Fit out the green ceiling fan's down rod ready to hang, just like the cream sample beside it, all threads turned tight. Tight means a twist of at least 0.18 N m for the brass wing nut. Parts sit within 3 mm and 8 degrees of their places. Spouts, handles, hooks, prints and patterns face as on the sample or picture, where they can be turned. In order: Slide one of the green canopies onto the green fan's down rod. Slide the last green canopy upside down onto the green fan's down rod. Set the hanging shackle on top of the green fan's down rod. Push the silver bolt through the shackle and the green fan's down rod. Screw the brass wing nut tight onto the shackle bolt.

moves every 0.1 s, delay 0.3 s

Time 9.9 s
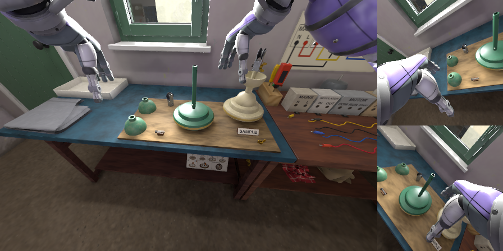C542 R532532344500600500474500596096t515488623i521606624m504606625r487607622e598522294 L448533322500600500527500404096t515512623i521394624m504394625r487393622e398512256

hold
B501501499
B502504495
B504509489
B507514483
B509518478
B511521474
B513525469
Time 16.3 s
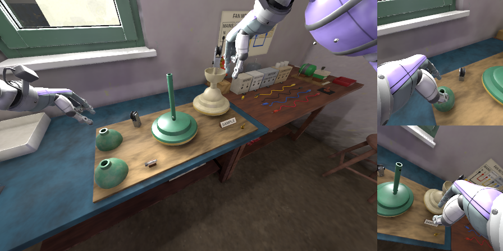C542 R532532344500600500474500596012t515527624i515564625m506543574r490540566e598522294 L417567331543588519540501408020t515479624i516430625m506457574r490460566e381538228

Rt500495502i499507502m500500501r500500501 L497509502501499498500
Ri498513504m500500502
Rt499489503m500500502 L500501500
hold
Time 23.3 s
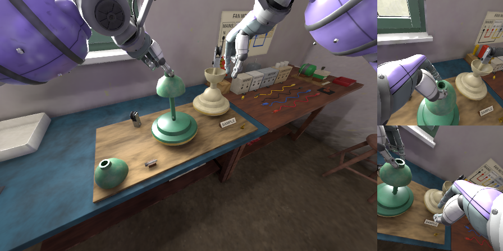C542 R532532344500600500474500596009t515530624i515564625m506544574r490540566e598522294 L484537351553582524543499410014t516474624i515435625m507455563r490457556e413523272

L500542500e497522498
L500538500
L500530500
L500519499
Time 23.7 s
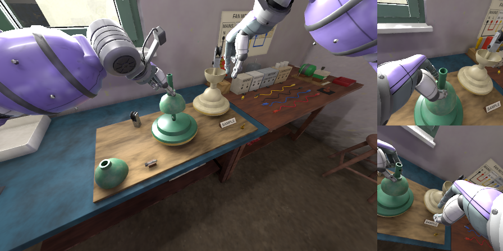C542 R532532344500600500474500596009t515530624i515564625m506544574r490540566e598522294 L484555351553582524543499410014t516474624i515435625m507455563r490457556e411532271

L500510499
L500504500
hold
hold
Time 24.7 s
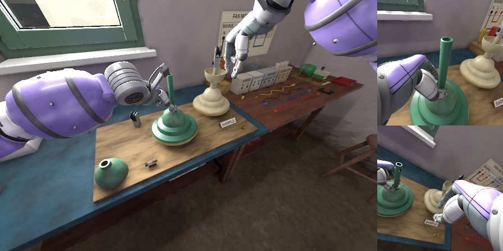C542 R532532344500600500474500596009t515530624i515564625m506544574r490540566e598522294 L484567351553582524543499410015t515474624i515434625m507455563r490457556e410538270

Lt500504500i500495500m500500502r500501501
Li500495500m500501506r500501505
Lr500503506
Lm500500506r500502507
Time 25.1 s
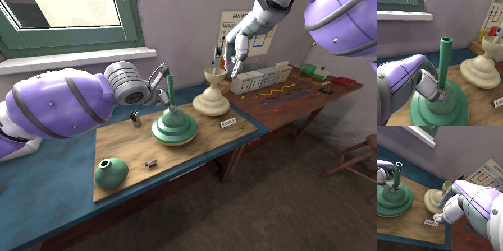C542 R532532344500600500474500596009t515530624i515564625m506544574r490540566e598522294 L484567351553582524543499410019t515477624i515431625m507455563r490457556e410538270

L499500500i500499500m500500506r500501505
L497498499r500500504
L493495497m500500503
L485491494500500499500
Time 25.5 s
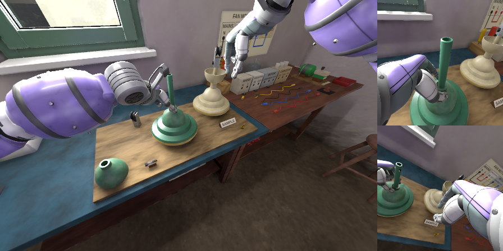C542 R532532344500600500474500596009t515530624i515564625m506544574r490540566e598522294 L484567351553582524543499410023t515480624i515427625m507456571r490460564e410538270

L477488493501500497500m500500501e480495484
L468490492503502493500e472500475
L460494492504503490500e466508465
L455501490504503487500e466512459
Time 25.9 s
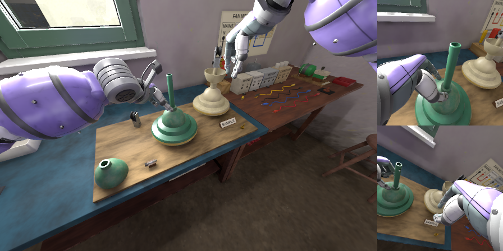C542 R532532344500600500474500596009t515530624i515564625m506544574r490540566e598522294 L476563349556579525543499410023t515480624i515426625m507456574r490460566e405537266

L453506488505503486500e468514454
L455510485506503486500e473512454
L456514481505504486500
L459515476505504485500
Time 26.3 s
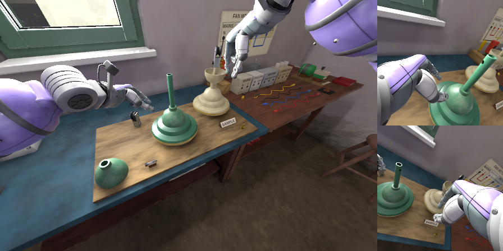C542 R532532344500600500474500596009t515530624i515564625m506544574r490540566e598522294 L460563345569568527539497408023t515480624i515426625m507457574r490460566e391541249

L462515472506503485500
L468515471505503487500
L471515471505503488500e495519460
L475514470505503488500e500526461
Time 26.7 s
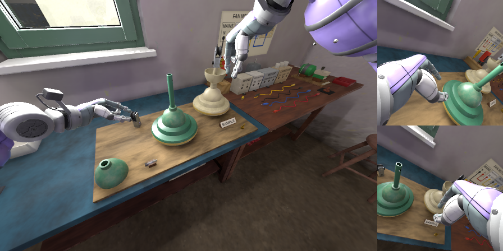C542 R532532344500600500474500596009t515530624i515564625m506544574r490540566e598522294 L441569333584547528533498406023t515480624i515426625m507457574r490460566e382545229

L477515466504503487500e503525461
L480514464505503488500e504519462
L482516461504503491500e504512462
L487516460503502494500e504506463
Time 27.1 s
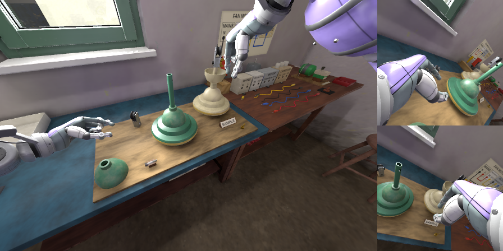C542 R532532344500600500474500596009t515530624i515564625m506544574r490540566e598522294 L431574321591531528530498405023t515480624i515426625m507456574r490460566e382553211

L493515462e505504466
L498513468500501498500e506504471
L501509479e505504481
L502506489e504505490
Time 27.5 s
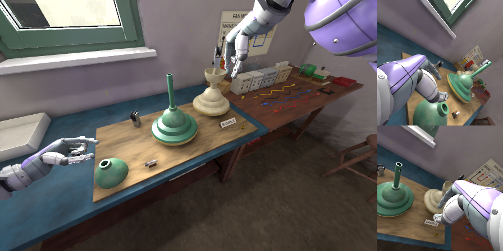C542 R532532344500600500474500596009t515530624i515564625m506544574r490540566e598522294 L425580304594522527528500404023t515480624i515426625m507456574r490460566e383556195

L501503496e502503496
Le500500499
hold
hold
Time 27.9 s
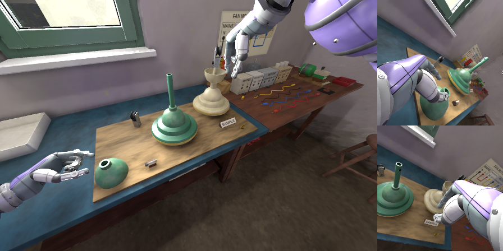C542 R532532344500600500474500596009t515530624i515564625m506544574r490540566e598522294 L426582298594521526527500404023t515480624i515426625m507456574r490460566e385558190

L505503501t500498500i500502500
L510505502t500493499i501507499m500500499r500500499
L514506504501500500500t500498500i500503500m499500500r501500500e506515502
L516508505t500501500i500499500e508519503
L515508504r500500501e506515503
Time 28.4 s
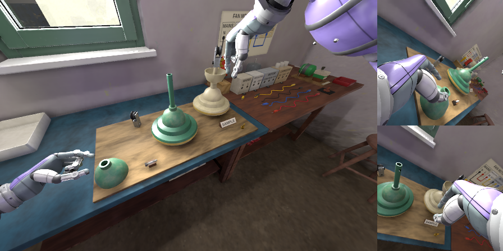C542 R532532344500600500474500596009t515530624i515564625m506544574r490540566e598522294 L427583299594521526527499404022t515479624i515427625m507457574r490460566e385559191

L511506503m500500501e504510503
L506503502e504508501
L504502501e503506500
Le501502500
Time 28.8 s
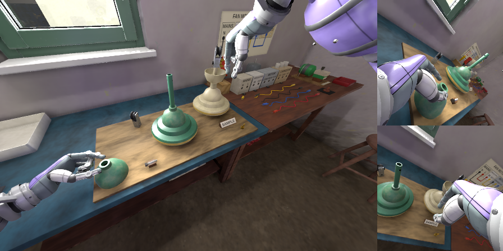C542 R532532344500600500474500596009t515530624i515564625m506544574r490540566e598522294 L433586300594521526527500404021t515478624i515428625m506457574r490460566e388565192

hold
hold
Lt500498500i500502500
Lt500495500i500505500
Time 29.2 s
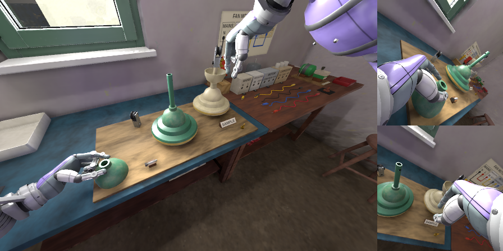C542 R532532344500600500474500596009t515530624i515564625m506544574r490540566e598522294 L435587301594521526527500404021t515479624i515428625m506457574r490460566e389567192

hold
Lt500496500i500505500
Lt500497500i500505500
Lt500501500i500501500
Lt500495499i500506499m500500499r500500499
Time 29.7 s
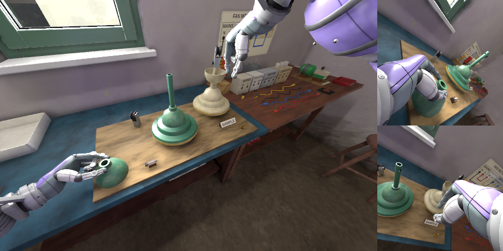C542 R532532344500600500474500596009t515530624i515564625m506544574r490540566e598522294 L435587301594521526527500404015t515475624i515432626m506457574r490460566e388567192

Lt501489497i501511497m500500497r500500497
Lt501486496i502513496
Lm500500497r500500497
Lt501485496i502514496m500500497r500500497
Lt501486497m500500497
Lm500500497r500500497
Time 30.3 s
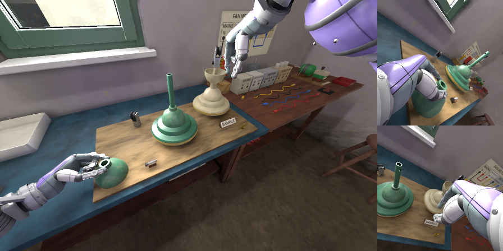C542 R532532344500600500474500596009t515530624i515564625m506544574r490540566e598522294 L435587301594521526527500404013t515473624i516434625m506457572r490460564e388567192

L500499500
L500496501499501500500m500500497r500499497
L500491502e497496503
L501483504497502501500m500500497r500499497e494490506
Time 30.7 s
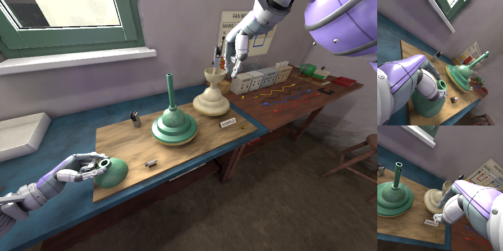C542 R532532344500600500474500596009t515530624i515564625m506544574r490540566e598522294 L435587301594521526527500404013t515473624i515434625m506456568r490460560e388567192

L502475507497503502500
L503469511499503505500m500499498r500499498
L505468514502502508500
L505472513506500511500
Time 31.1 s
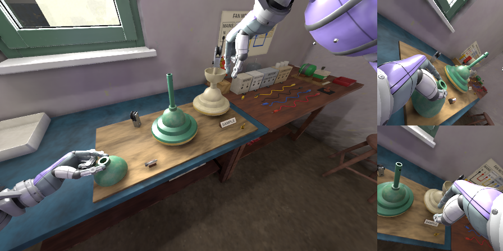C542 R532532344500600500474500596009t515530624i515564625m506544574r490540566e598522294 L435581302595522523524498403013t515473624i515434625m506456565r490459557e386562195

L505477512509499513500
L506480512511499514500
L506482512511499514500
L506483512511499514500
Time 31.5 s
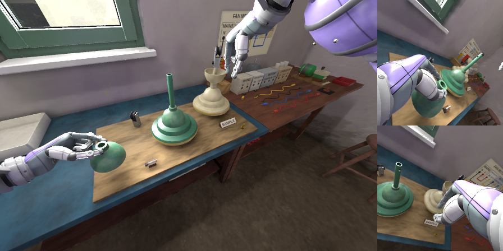C542 R532532344500600500474500596009t515530624i515564625m506544574r490540566e598522294 L437569307591534523522506403013t515473624i515434625m506455564r490458556e382554201

L507483512511499514500
L507484512510499514500
L507484512510499514500
L508484512510500514500
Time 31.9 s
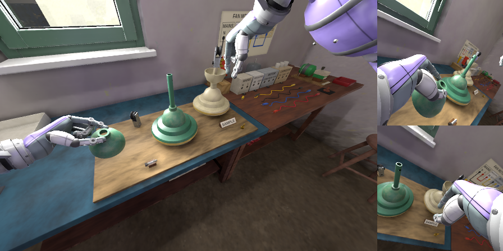C542 R532532344500600500474500596009t515530624i515564625m506544574r490540566e598522294 L439561314581549532520528406013t515473624i515434625m506455564r490458556e381550205

L508485512511500515500
L508485513511500516500
L509485512510500515500e503504518
L509485512510500515500
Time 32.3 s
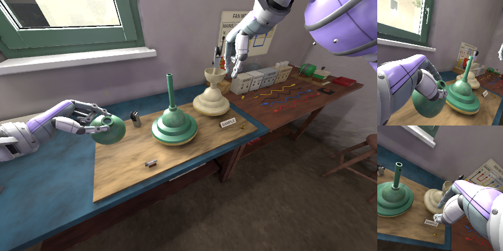C542 R532532344500600500474500596009t515530624i515564625m506544574r490540566e598522294 L442556319570559539513544411013t515473624i515434625m506455564r490458556e381551212

L509486512510500516500
L509486512510500516500
L510486512510501516500
L510487512509501515500
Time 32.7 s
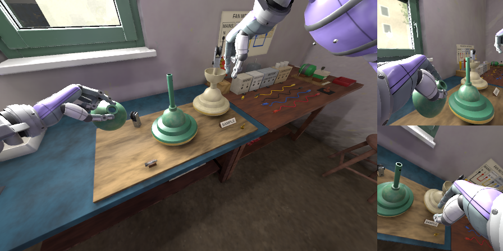C542 R532532344500600500474500596009t515530624i515564625m506544574r490540566e598522294 L445550324556567549501558419013t515473624i515434625m506455564r490458556e382553220

L510488511509500515500
L511488511509500515500
L511488511509501515500
L511489510508501515500
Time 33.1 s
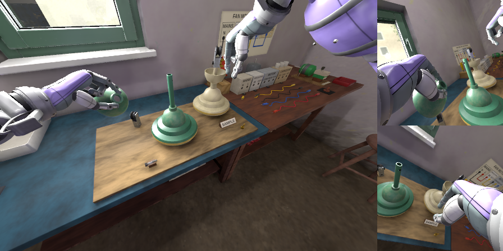C542 R532532344500600500474500596009t515530624i515564625m506544574r490540566e598522294 L449544331538571560483569429013t515473624i515434625m506455564r490458556e385554229

L511489510508501516500
L512489510508501516500
L512489510508501515500
L513489510508501516500
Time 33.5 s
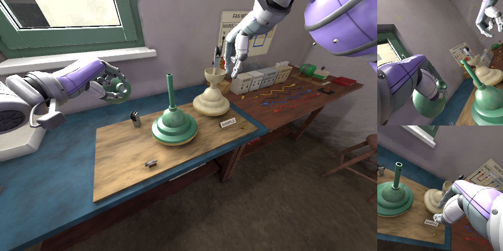C542 R532532344500600500474500596009t515530624i515564625m506544574r490540566e598522294 L453539335524570567468571437013t515473624i515434625m506455564r490458556e388553238

L513489510508501516500
L513489509508501516500
L514490509508501517500
L514490509508501517500
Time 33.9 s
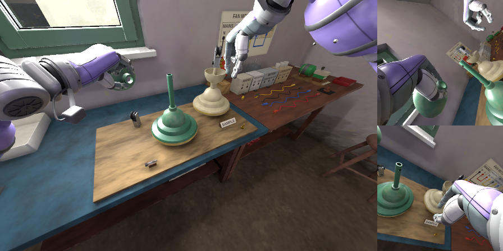C542 R532532344500600500474500596009t515530624i515564625m506544574r490540566e598522294 L458534340508565575450568446013t515473624i515434625m506455564r490458556e391550246

L514491508507501516500
L515491507507501516500
L515492507507500516500e509487515
L515492507507499516500
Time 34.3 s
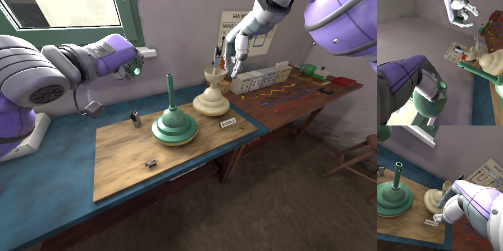C542 R532532344500600500474500596009t515530624i515564625m506544574r490540566e598522294 L464529345493555583431558456013t515473624i515434625m506455564r490458556e395546254

L515493506507499516500
L516494505508499516500
L517495505509498515500
L518497504509496516500
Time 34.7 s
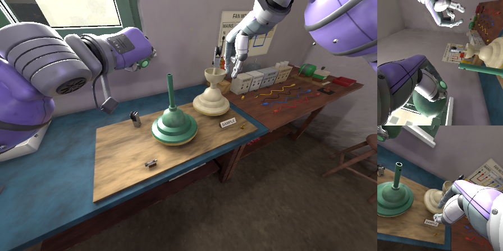C542 R532532344500600500474500596009t515530624i515564625m506544574r490540566e598522294 L470525348480543588419543460013t515473624i515434625m506455564r490458556e400541261

L517499503509495516500
L517501502509495515500
L516504502508495514500
L515507501508494514500
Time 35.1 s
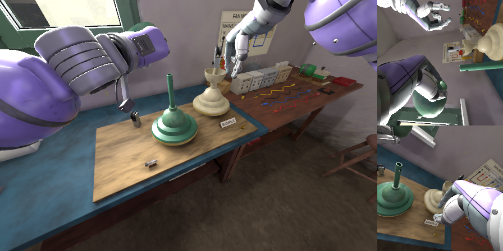C542 R532532344500600500474500596009t515530624i515564625m506544574r490540566e598522294 L476523350468527591413530461013t515473624i515434625m506455564r490458556e407539267

L513510500509493514500
L511512500508492514500e517503510
L509514500508491514500e518502510
L507515500507491513500
